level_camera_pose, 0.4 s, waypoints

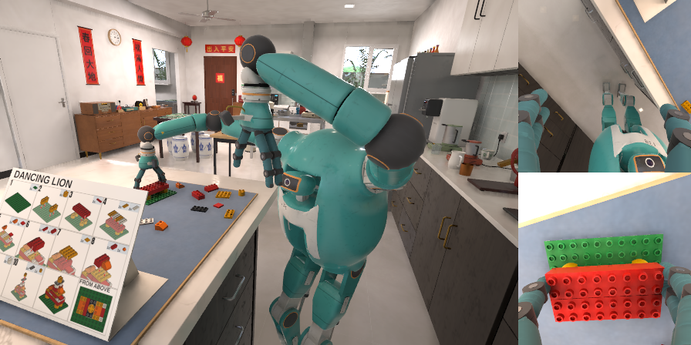R -471 450 1129, -4 100 2, 49 1 87, 122, tips 0 -70 146, 12 69 147, -12 70 147. L -5 180 572, 0 100 0, -57 0 82, 126, tips 0 75 145, 12 -74 147, -12 -74 147. Base. Camera 502, 1 31 95, 100 -4 0
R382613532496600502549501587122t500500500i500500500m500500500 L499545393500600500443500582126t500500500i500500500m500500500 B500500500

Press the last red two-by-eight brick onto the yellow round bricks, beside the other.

R382617533497600502549500587107t500536504i500471505m500471505 L498545393500600500443500582126
